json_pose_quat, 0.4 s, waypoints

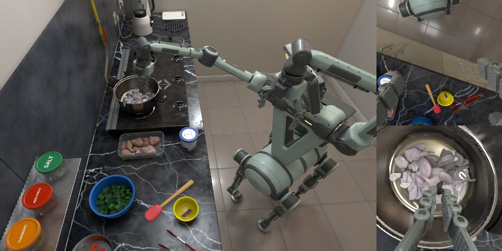R 599 -585 1022, 13 -9 -99, -49 86 -14, 10. L 406 27 1208, 0 0 -100, 0 100 0, 116. Camera 979 292 1786, -40 -53 -74, -80 61 0
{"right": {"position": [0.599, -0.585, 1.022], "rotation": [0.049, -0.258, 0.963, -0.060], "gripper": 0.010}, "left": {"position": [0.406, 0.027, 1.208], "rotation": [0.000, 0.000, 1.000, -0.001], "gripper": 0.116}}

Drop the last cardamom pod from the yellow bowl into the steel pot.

{"right": {"gripper": 0.022}}
